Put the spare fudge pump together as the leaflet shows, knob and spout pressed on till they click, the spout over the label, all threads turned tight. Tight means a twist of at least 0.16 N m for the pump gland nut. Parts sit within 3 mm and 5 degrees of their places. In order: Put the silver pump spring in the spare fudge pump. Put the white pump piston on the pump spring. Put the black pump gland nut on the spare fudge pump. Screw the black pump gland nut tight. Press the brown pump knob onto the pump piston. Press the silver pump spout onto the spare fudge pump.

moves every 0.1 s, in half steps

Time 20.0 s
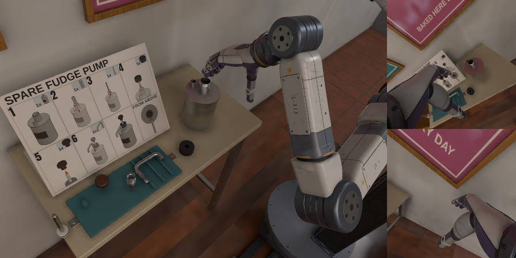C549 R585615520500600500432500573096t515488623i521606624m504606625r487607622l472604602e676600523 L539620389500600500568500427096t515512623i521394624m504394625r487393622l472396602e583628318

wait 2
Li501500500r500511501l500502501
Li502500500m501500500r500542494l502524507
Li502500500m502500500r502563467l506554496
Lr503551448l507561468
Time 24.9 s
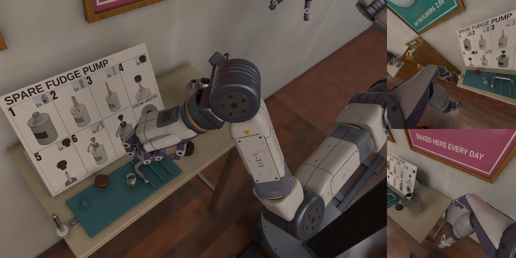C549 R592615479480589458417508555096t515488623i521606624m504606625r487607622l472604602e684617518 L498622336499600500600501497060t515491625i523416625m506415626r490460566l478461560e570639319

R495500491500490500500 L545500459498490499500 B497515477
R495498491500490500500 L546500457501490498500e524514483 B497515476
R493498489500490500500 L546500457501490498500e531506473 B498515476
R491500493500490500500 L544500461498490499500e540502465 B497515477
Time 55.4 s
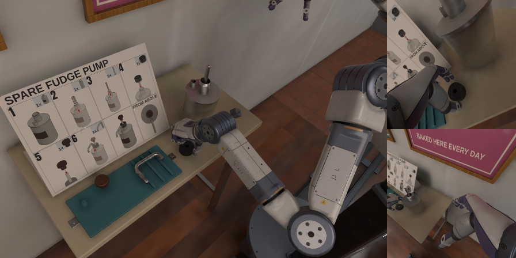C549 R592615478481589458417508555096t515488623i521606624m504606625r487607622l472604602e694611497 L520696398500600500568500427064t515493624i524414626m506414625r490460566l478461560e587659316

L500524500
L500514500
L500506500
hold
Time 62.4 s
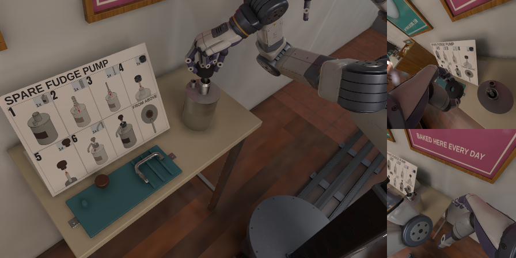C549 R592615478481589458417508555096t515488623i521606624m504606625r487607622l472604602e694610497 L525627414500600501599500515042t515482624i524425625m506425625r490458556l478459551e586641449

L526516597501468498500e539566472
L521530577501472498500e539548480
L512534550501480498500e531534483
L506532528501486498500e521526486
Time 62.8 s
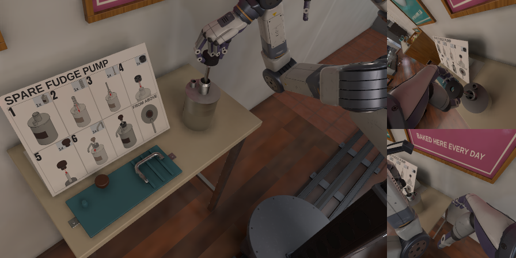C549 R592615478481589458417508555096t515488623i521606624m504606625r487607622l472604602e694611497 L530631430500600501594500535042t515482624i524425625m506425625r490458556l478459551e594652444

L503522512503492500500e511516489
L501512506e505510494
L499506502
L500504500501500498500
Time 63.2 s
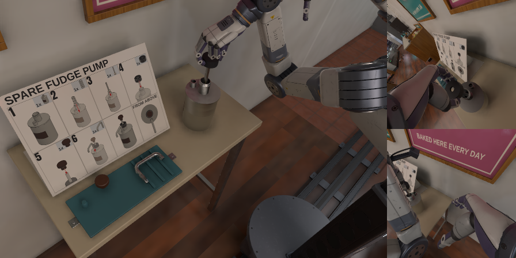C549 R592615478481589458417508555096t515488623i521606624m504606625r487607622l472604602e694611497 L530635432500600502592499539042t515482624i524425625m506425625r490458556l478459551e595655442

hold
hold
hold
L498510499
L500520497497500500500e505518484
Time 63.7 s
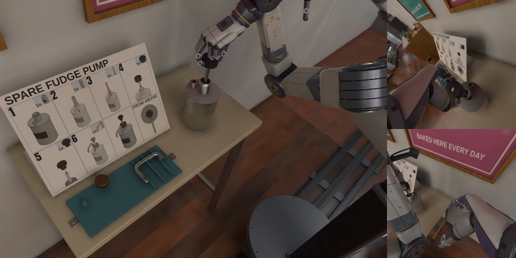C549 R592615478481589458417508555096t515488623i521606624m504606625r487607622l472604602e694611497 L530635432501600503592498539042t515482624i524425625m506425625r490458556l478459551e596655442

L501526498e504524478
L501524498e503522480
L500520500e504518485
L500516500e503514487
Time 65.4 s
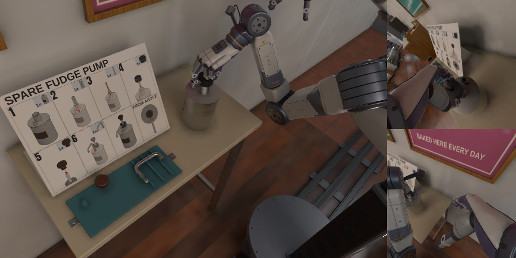C549 R592615478481589458417508555096t515488623i521606624m504606625r487607622l472604602e694610497 L530653431500600500592500539042t515482624i524425625m506425625r490458556l478459551e599671426

L500506500500544500500e491518473
L500506500498580499500
L501506498498566499500
hold
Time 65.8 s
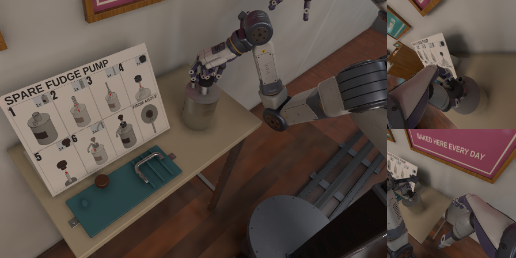C549 R592615478481589458417508555096t515488623i521606624m504606625r487607622l472604602e694611497 L530653431500600500600500501042t516482624i524425625m506425625r490458556l478459551e596674421

L502504501500506500500
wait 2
Lt500491498i500505499m500504499
Lt501500500i500500501m500501500
Lt500502500i500498500m500498500
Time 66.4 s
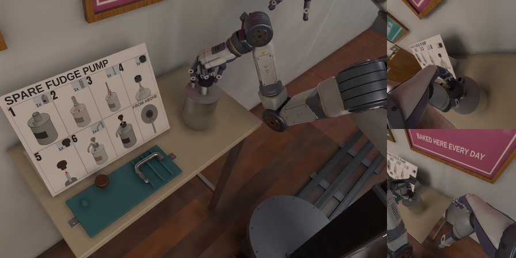C549 R592615478481589458417508555096t515488623i521606624m504606625r487607622l472604602e694611497 L530653431499600500600501499044t516483624i524424626m506424625r490458556l478459551e596674421

Lt500504500i500496500m500496500
L500504500t500506500i500494499m500493500r500501502l500501502
Lm500494500r500503503l501502503
Lt500503500i500498500m500497500r500501506l501501505
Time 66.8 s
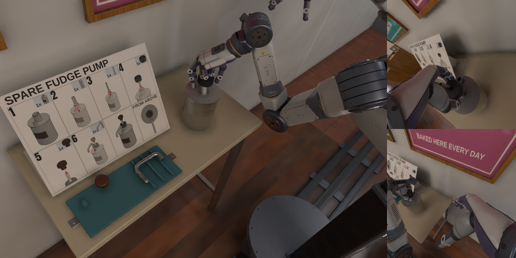C549 R592615478481589458417508555096t515488623i521606624m504606625r487607622l472604602e694611497 L530654431500600500600500499055t516488624i524418625m506418625r490459558l478460553e596674420

Lr500501504
L500486500t499500500r500500503l500500502e500486520
L500458500r500500502l500500502e498460557
L502428501r500500502e494432589
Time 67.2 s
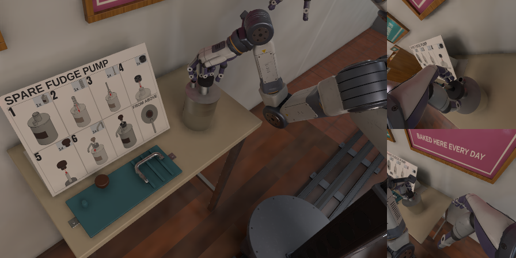C549 R592615478481589458417508555096t515488623i521606624m504606625r487607622l472604602e694611497 L530650431500600500600500499057t515489624i524418625m506417625r490460562l478461557e596671426

L502408501r500500502l500500502e488410600
L502412501498500509500r500500502l500500502e486428570
L504432501500500523500r500500502e490478520
L506452499500500533500e487522477
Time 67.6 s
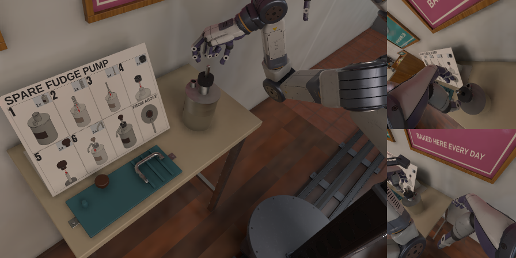C549 R592615479481589458417508555096t515488623i521606624m504606625r487607622l472604602e694611497 L530633432492600500600508499057t515489624i524418625m506417625r490460565l478461559e594658439

L506460499499500537500e482536458
L506466499500500533500e479534458
L504474501500500526500e480526467
L502482501500500516500e484514478
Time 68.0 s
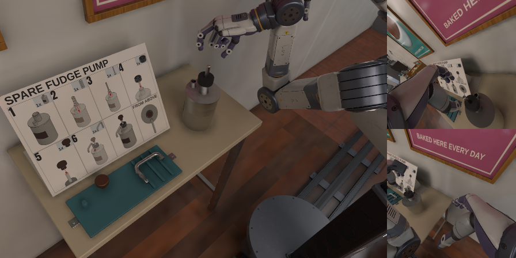C549 R592615478481589458417508555096t515488623i521606624m504606625r487607622l472604602e694611497 L530626431470595500595530499057t515489624i524418625m506417625r490460566l478461559e590665431

L500490500500500510500
hold
hold
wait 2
L498498503500502500500
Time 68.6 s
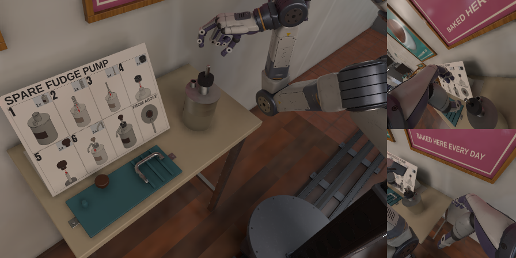C549 R592615478481589458417508555096t515488623i521606624m504606625r487607622l472604602e694611497 L530624431466594500594534499057t515489624i524418625m506417625r490460566l478461559e589666430

L493498505500504503500e488502493
L489496507502506504500e480506484
L484494510502510507500e474508477
L482494514504512508500e470510474
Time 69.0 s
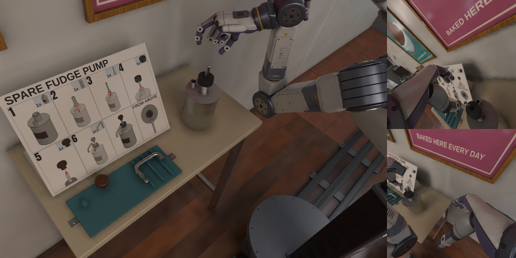C549 R592615478481589458417508555096t515488623i521606624m504606625r487607622l472604602e694610497 L528623433463593502593537495057t515489624i524418625m506417625r490460566l478461559e586666427

L481494518505516509500e463512466
L480492520505518509500e456510458
L481492521503520510500e451508452
L481494521503522510500e446508442
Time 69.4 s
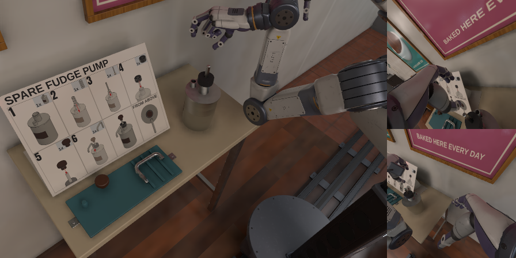C549 R592615478481589458417508555096t515488623i521606624m504606625r487607622l472604602e694611497 L524622437458590510589543485057t515489624i524418625m506417625r490460566l478461559e577669419

L481498521502526507500e441506433
L482502516502526504500e436502422
L484506510500524500500e433498410
L484514500500520497500e432490396
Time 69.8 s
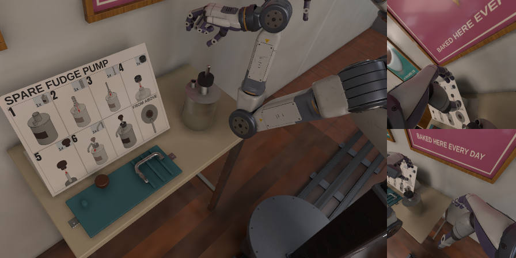C549 R592615478481589458417508555096t515488623i521606624m504606625r487607622l472604602e694611497 L520622441457589517583546470057t515489624i524418625m506417625r490460566l478461559e564669404

L483518492498516493500e432482383
L482522481499510489500e434470377
L483520474498506486500e438456375
L485516470498502483500e441444380
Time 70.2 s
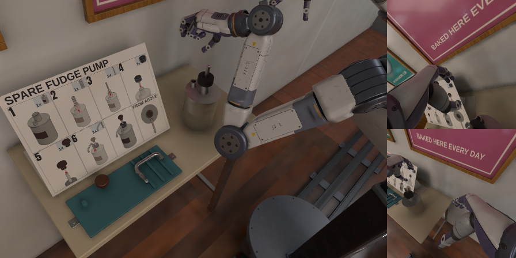C549 R592615478481589458417508555096t515488623i521606624m504606625r487607622l472604602e694611497 L517626438464592519584540463057t515489624i524418625m506417625r490460566l478461559e550663379

L492510471498498483500e445430388
L497506475496496482500e451420401
L503504480494496482500e455412414
L510502485494496482500e461406429
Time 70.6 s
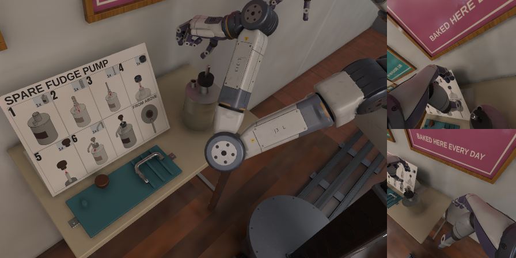C549 R592615478481589458417508555096t515488623i521606624m504606625r487607622l472604602e694611497 L516628433476596515589528463057t515489624i524418625m506417625r490460566l478461559e539647359

L517500488494496482500e466404443
L521498493492494481500e469404458
L524498499492494481500e474406472
L526500500492494484500e480412484
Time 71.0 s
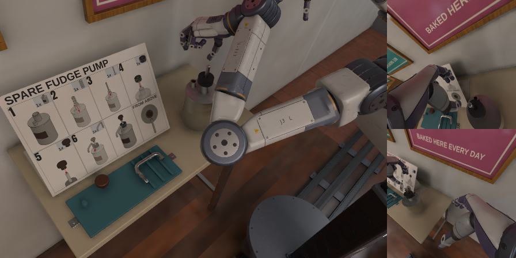C549 R592615478481589458417508555096t515488623i521606624m504606625r487607622l472604602e694610497 L521628431487599509593515466057t515489624i524418625m506417625r490460566l478461559e532628349

L526500503491494485500e482422491
L526500503493494487500e486432499
L525500504493494489500e488442503
L522502504495496491500e492450504
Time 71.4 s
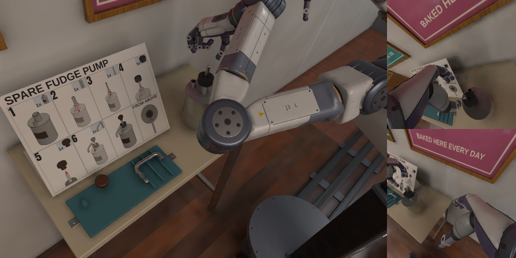C549 R592615478481589458417508555096t515488623i521606624m504606625r487607622l472604602e694611497 L527629431496600503595505469057t515489624i524418625m506417625r490460566l478461559e529613348

L515502504493498492500e493464505
L512502501497498495500e496480505
hold
L503500500498500499500
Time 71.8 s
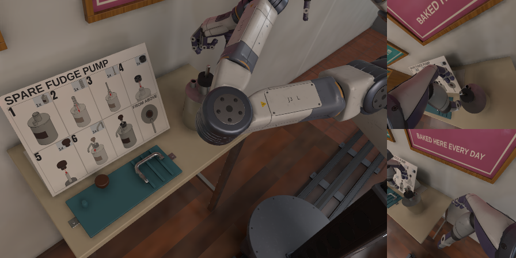C549 R592615478481589458417508555096t515488623i521606624m504606625r487607622l472604602e694611497 L529629432500600501596500471057t515489624i524418625m506417625r490460566l478461559e528608349

L500500500
hold
hold
L500528500t500501500i500499500m500499500
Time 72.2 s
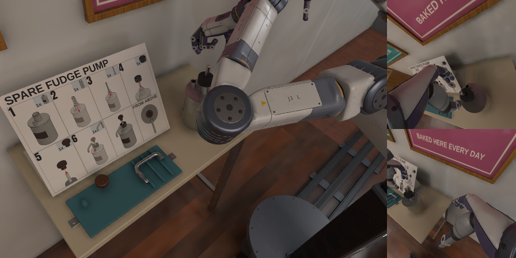C549 R592615478481589458417508555096t515488623i521606624m504606625r487607622l472604602e694611497 L530629432500600500596500470057t515489624i524418625m506417625r490460566l478461559e528607350

L500558500t500503500i500497500m500497500
L498584499
L497592500
L500580500502500501500
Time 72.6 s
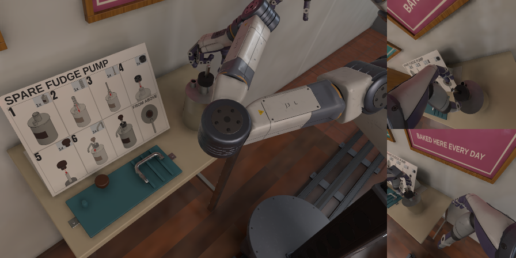C549 R592615478481589458417508555096t515488623i521606624m504606625r487607622l472604602e694611497 L529644432500600499596500470062t515492624i524415625m506415625r490460566l478461559e530616347

L500558500
L500534500e506508489
L500520500
hold
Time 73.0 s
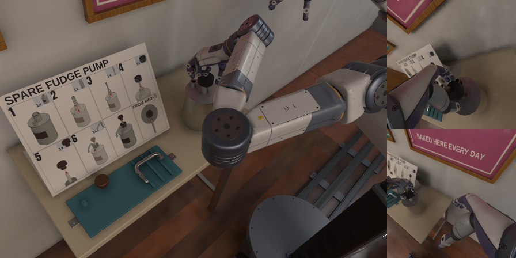C549 R592615478481589458417508555096t515488623i521606624m504606625r487607622l472604602e694610497 L529653432500600500596500470062t515492624i524415625m506414625r490460566l478461559e531618344

hold
hold
Lt500494500i500505500m500505500
hold
Li500505500m500505500
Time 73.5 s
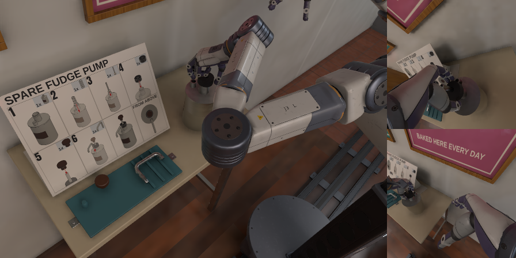C549 R592615478481589458417508555096t515488623i521606624m504606625r487607622l472604602e694611497 L529653432500600500596500470054t515488624i524419625m506418625r490460566l478461559e531618344

Lt500496500i500505500m500505500
Lt500496500i500505500m500505500
Lt500501500i500505500m500505500
Li500505500m500505500
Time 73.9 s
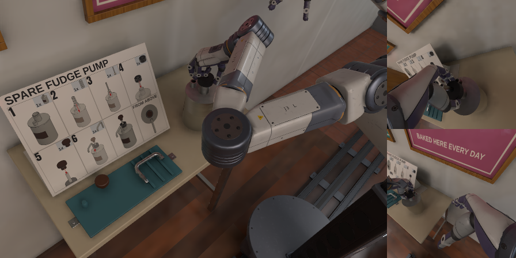C549 R592615478481589458417508555096t515488623i521606624m504606625r487607622l472604602e694610497 L529653432500600500596500470046t515486624i524424625m506424625r490460566l478461559e531618344

Li500505500m500505500
Lt500497500i499502500m500501500
Lt501489499i499504499m500503499r500500498l501500499
Lt501483498i499507499m500506498r500500497l501500497
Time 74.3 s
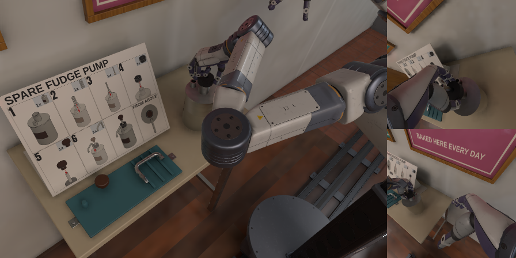C549 R592615478481589458417508555096t515488623i521606624m504606625r487607622l472604602e694610497 L529653432500600500596500470045t515486624i524426626m506426626r490460565l478461559e531618344

Lt501482497i499508498m500508497
L500502500t501482497i499511498m500510497r500500497l501500497
L500504500r500500497
L502506501500522500500l500500498e514524483
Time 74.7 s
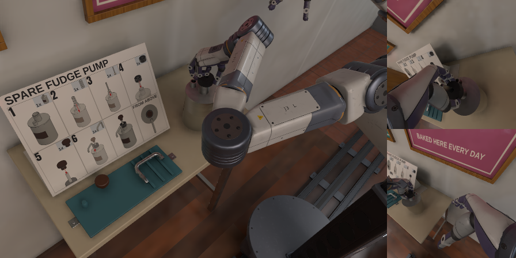C549 R592615478481589458417508555096t515488623i521606624m504606625r487607622l472604602e694610497 L529653432500600500595501469042t515484624i524427625m507426625r490460561l479461555e531618344

L502506501498560499500r500500497l500500498
L501504498498590499500e558586442
L501506498500604500500r500499497l500499498
L501506498502610501500
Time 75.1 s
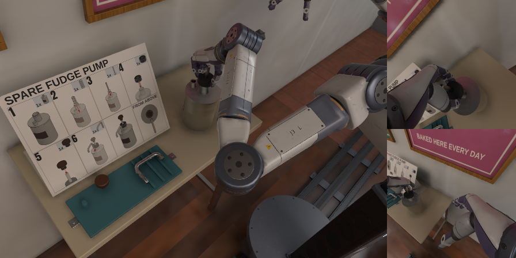C549 R592615478481589458417508555096t515488623i521606624m504606625r487607622l472604602e694611497 L529653432500600499559500419042t515484624i524427625m507426625r490460558l479460553e540632335

L503506500500610500500
L501506498501608498500r499499499l500499499
L501506498501608498500
L501504498501610498500
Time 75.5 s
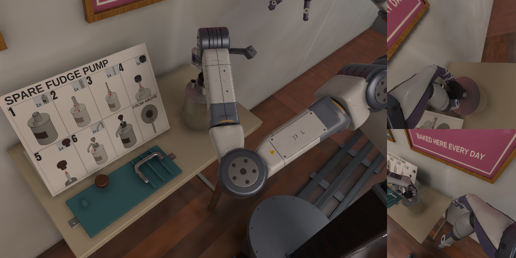C549 R592615478481589458417508555096t515488623i521606624m504606625r487607622l472604602e694611497 L530653432500600500487500401042t515484624i524427625m507426625r490459557l478459552e542634333

L501504498500610500500r500499499l500499499
L501504498500610500500e451434543
L501504498500610500500
L500504500500610500500
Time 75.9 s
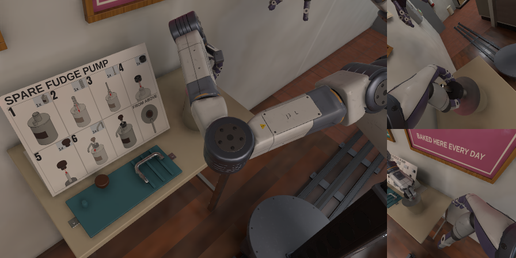C549 R592615478481589458417508555096t515488623i521606624m504606625r487607622l472604602e694611497 L530653432499600500421499438042t515484624i524428625m507427625r490458556l478458551e533621342

L498504499500610500500
L498504496498608499500
L497504498498608499500e478352600
L498504499500608500500
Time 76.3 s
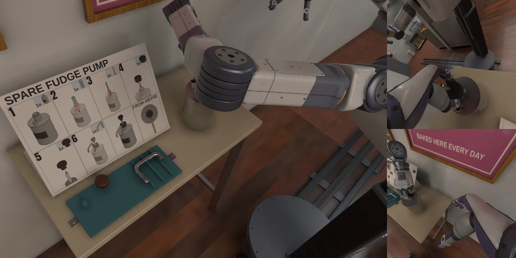C549 R592615478481589458417508555096t515488623i521606624m504606625r487607622l472604602e694611497 L530653431499600500401499510042t515484624i524428625m507427625r490458556l478458551e526592359

L498506499500610500500
L498504499500610500500
L497504500497608500500
L497504500497590500500t500490499i499505499m500505499
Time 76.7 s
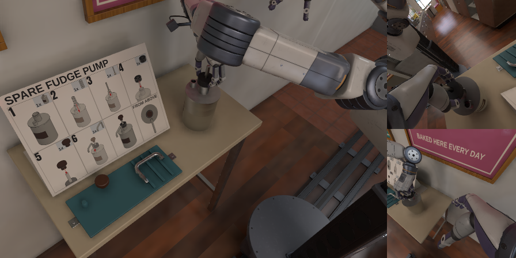C549 R592615478481589458417508555096t515488623i521606624m504606625r487607622l472604602e694611497 L530653431500600500435500576042t515484624i524427625m507427625r490458556l478458551e526580377

L499504502498550499500t500499500i500501500m500501500
Lt500502500i500498500m500498500
Lt499504500i500496500m500496500
Lt499504500i500496500m500496500
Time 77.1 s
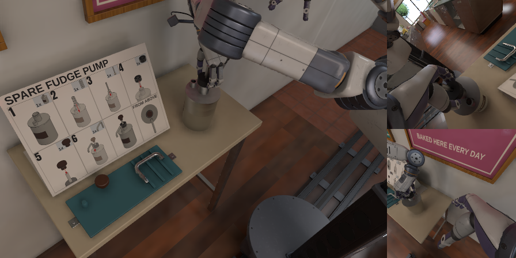C549 R592615478481589458417508555096t515488623i521606624m504606625r487607622l472604602e694611497 L530654431500600500445500584049t515487624i524424625m507424625r490458556l478458551e527578380

hold
Lt500499500i500496500m500497500r500502503l500500502
Lr500502506l501502505
L498500499500480500500r500501505l501503505
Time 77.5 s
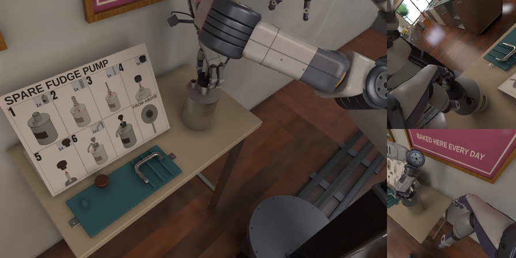C549 R592615478481589458417508555096t515488623i521606624m504606625r487607622l472604602e694611497 L530654431500600500445500583053t515488624i524420625m507420625r490460560l478459554e527578380

L500500500502440501500r500500503l501502505
L500500500500408500500r500500502l500500503
L500500500500396500500r500500502l500500502
L500500500500394500500r500500502l500500502
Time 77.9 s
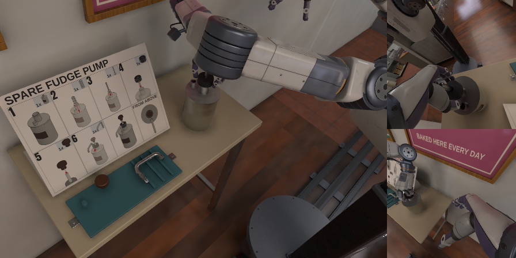C549 R592615478481589458417508555096t515488623i521606624m504606625r487607622l472604602e694611497 L530654432499600500406499534053t515487624i524419625m507420625r490460563l478461558e526583371

L500498500501394498500r500500502
L500498500501392498500r500500502
L502500501500392500500r500500502e526656399
L502502501500392500500
